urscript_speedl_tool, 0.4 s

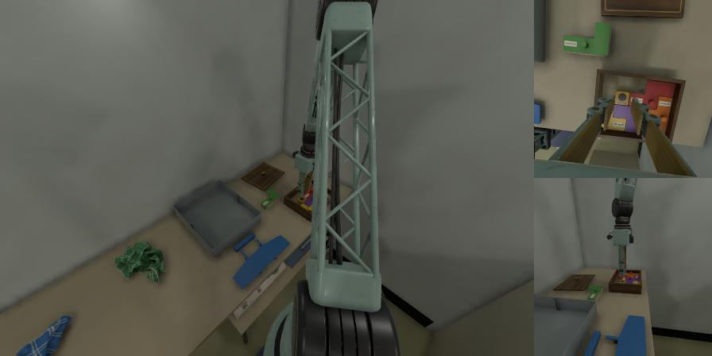R 200 775 817, 0 100 1, 71 -1 71, 40. Base. Camera 1662, 0 65 76, 100 0 0

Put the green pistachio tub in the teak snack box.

speedl(in_tool([0.196, -0.181, 0.006, 0.00, -0.01, -0.03]), a=5)
rq_move(196)
set_base([0.000, 0.000, 0.000])
